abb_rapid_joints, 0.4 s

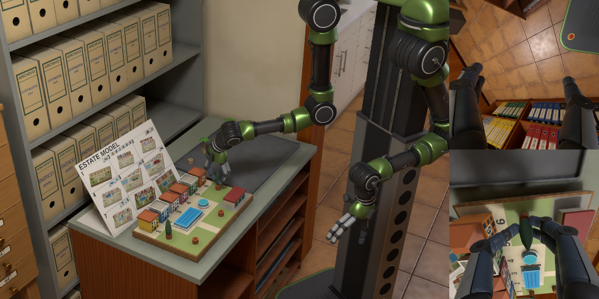R joints 19 -12 96 -29 -58 -130, 392 -371 863, -3 3 -100, -51 86 4, 13, tips 0 -15 144, 12 15 146, -12 15 146. L joints -3 -41 125 0 -99 3, 235 216 923, 43 0 -90, -90 1 -43, 126, tips 0 75 145, 12 -74 147, -12 -74 147. Torso joints 792. Base. Camera 1261 1211 2095, -42 -74 -52, -87 49 0
T_ROB_R: MoveAbsJ [18.7,-11.8,96.3,-28.7,-57.5,-129.8], vmax, fine, tool0;
T_ROB_R: g_MoveTo 13.0;
T_ROB_R: Set_thumb [0.0,-15.1,144.1];
T_ROB_R: Set_index [11.5,14.6,145.8];
T_ROB_R: Set_middle [-11.5,15.4,145.7];
T_ROB_L: MoveAbsJ [-2.7,-40.6,125.2,0.4,-98.9,2.5], vmax, fine, tool0;
T_ROB_L: g_MoveTo 126.1;
T_ROB_L: Set_thumb [0.0,75.2,145.4];
T_ROB_L: Set_index [11.5,-74.1,146.5];
T_ROB_L: Set_middle [-11.5,-74.1,146.5];
Set_torso [792.1];
Set_base [0.0,0.0,0.0];

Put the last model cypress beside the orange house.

T_ROB_R: MoveAbsJ [18.7,-11.6,94.4,-29.1,-56.1,-128.8], vmax, fine, tool0;
T_ROB_R: g_MoveTo 0.0;
T_ROB_R: Set_thumb [0.0,-8.8,142.0];
T_ROB_R: Set_index [11.5,8.2,143.7];
T_ROB_R: Set_middle [-11.5,8.9,143.6];
Set_base [0.1,0.0,0.0];
